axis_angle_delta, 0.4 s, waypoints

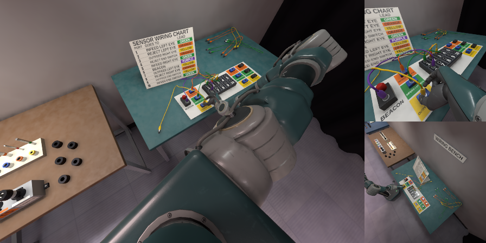R 328 -482 57, 60 21 -77, 32 -95 -1, 12, tips 13 28 124, 15 65 125, 6 44 66, -10 42 58, -22 40 53. Base. Head -44 64. Camera 95 -50 719, 32 -30 -90, -70 -72 0

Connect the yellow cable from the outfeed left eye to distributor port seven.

position: -2.4 0.4 3.1; rotation: 0.97 0.23 -0.10 5.3; gripper: 1.2; thumb: 0.1 0.0 0.0; index: 0.0 0.1 0.0; middle: 0.0 -0.1 0.8; ring: 0.0 -0.2 0.7; little: 0.1 -0.1 0.6
base: 0.0 0.0 0.0
head: 0.1 0.0
